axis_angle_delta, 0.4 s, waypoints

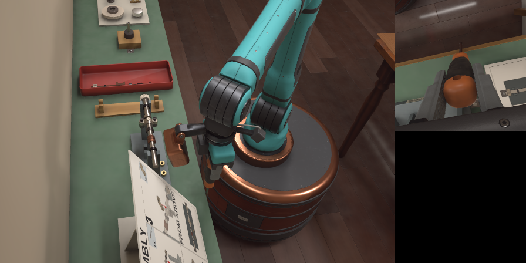R 503 372 951, -1 0 -100, 17 99 0, 31. Camera 783 827 1684, -29 -59 -75, -93 36 8

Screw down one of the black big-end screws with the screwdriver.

position: -1.3 0.2 5.3; rotation: -0.20 -0.98 -0.07 0.8; gripper: 0.0
